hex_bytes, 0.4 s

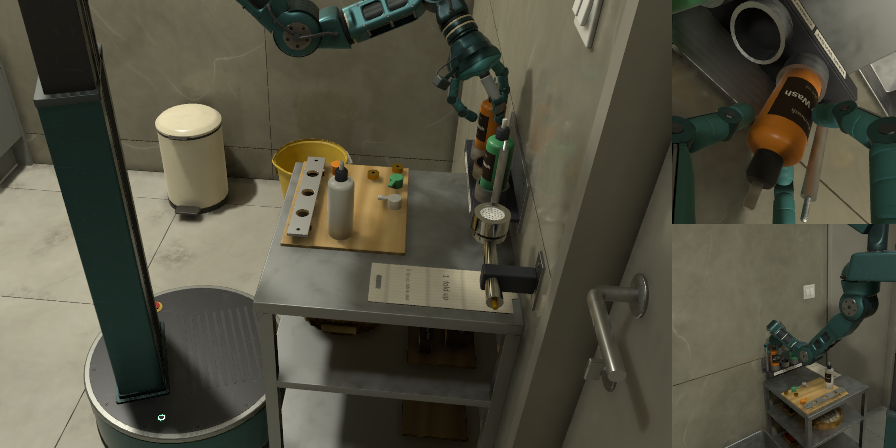R 300 587 1144, 42 91 -3, -21 13 97, 55, tips 0 -37 152, 31 18 152, -31 18 152. Base. Camera 773, 1 60 80, 100 -1 0

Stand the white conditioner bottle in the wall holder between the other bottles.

7DF7DA65A81D7CD81A9CF80080080080C809801800800800800800800
